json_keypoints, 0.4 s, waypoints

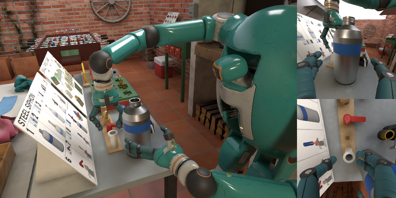R 571 -90 101, 1 -1 -100, -100 -5 -1, 49, tips 0 -33 145, 12 33 147, -12 32 146. L 460 26 103, 31 -95 1, -95 -31 0, 122, tips 0 70 145, 12 -69 147, -12 -69 147. Base. Camera 592 561 501, -23 -87 -43, -96 28 -4
{"right": {"points": [570.3, -88.3, 221.3, 605.6, -88.3, 101.6, 536.9, -91.4, 101.1], "thumb": [0.0, -33.5, 145.3], "index": [11.5, 32.6, 147.0], "middle": [-11.5, 32.4, 146.2]}, "left": {"points": [422.6, 140.0, 101.5, 392.6, 3.9, 103.2, 527.4, 48.0, 102.9], "thumb": [0.0, 70.2, 145.4], "index": [11.5, -68.8, 146.9], "middle": [-11.5, -68.8, 146.9]}, "base": [0.0, 0.0, 0.000]}

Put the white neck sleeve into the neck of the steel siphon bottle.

{"right": {"points": [574.8, -90.6, 221.3, 610.5, -90.8, 101.5, 541.0, -93.9, 101.0], "thumb": [0.0, -33.8, 145.4], "index": [11.5, 32.8, 147.1], "middle": [-11.5, 33.6, 146.2]}, "left": {"points": [427.9, 117.3, 96.8, 398.1, -18.8, 98.5, 532.6, 25.3, 98.2], "thumb": [0.0, 69.9, 145.2], "index": [11.5, -67.8, 147.0], "middle": [-11.5, -67.8, 146.9]}}
